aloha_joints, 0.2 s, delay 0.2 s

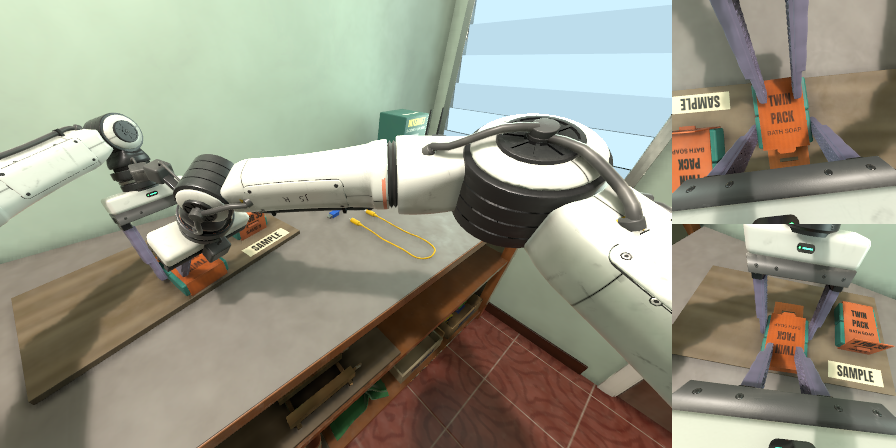R joints 107 -13 -103 69 -90 47 -145, 511 265 61, 37 50 -78, 80 -60 0, 40. L joints 91 40 -80 56 99 -105 -108, 550 313 31, -16 -21 -96, -80 60 0, 92. Torso joints 200. Base. Camera 158 -2 388, 83 -2 -56, -2 -100 0
[1.588, 0.700, -1.388, 0.971, 1.727, -1.829, -1.893, 0.72, 1.859, -0.233, -1.801, 1.196, -1.563, 0.820, -2.535, 0.31, 0.200, 0.000, 0.000, 0.000]

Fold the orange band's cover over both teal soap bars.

[1.586, 0.700, -1.388, 0.972, 1.726, -1.827, -1.893, 0.82, 1.856, -0.237, -1.806, 1.192, -1.563, 0.824, -2.536, 0.31, 0.200, 0.000, 0.000, 0.000]
